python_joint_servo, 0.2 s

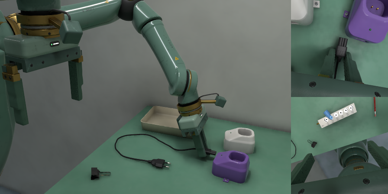R joints 123 3 -85 93 -107 116 -128, 408 57 280, 0 0 -100, 0 -100 0, 110. L joints -46 125 19 95 99 -35 53, 551 453 26, 34 5 -94, 13 -99 -1, 19. Torso joints 242. Camera 785 -249 475, -49 79 -37, 85 53 1
right.servo_j([2.149, 0.055, -1.486, 1.618, -1.876, 2.030, -2.225])
right.gripper.move(0.110)
left.servo_j([-0.811, 2.177, 0.334, 1.656, 1.721, -0.609, 0.920])
left.gripper.move(0.019)
torso.move(0.242)

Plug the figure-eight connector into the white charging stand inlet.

left.servo_j([-0.807, 2.122, 0.328, 1.570, 1.810, -0.637, 0.844])
left.gripper.move(0.000)
